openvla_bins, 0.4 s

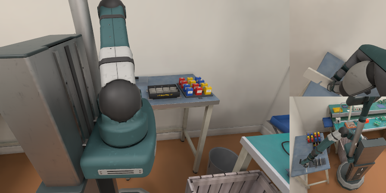R -196 -152 1093, -12 82 56, 1 -57 82, 0, tips 15 37 125, 17 50 125, 6 45 64. Base. Camera 497, -3 -87 -49

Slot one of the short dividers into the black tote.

129 128 128 128 128 128 0 128 128 128 128 128 128 128 128 128 96 130 108
